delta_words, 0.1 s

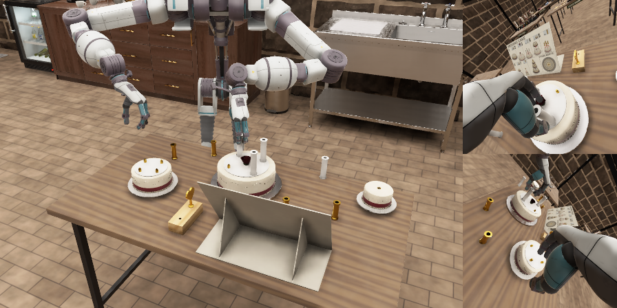R -417 753 1551, -13 96 -23, 85 -1 -52, 62, tips 21 17 153, 30 98 154, 6 99 155. L 20 796 1500, 0 100 0, -23 0 97, 50, tips 21 -23 153, 30 -93 155, 6 -93 154. Base. Camera 1750, -1 51 86, 100 1 0

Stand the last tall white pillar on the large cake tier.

R right 0 open 1t500500500i500500500 L right 6 up 26 tipaway 0 close 1t500500500i500500500m500500500 B500500500
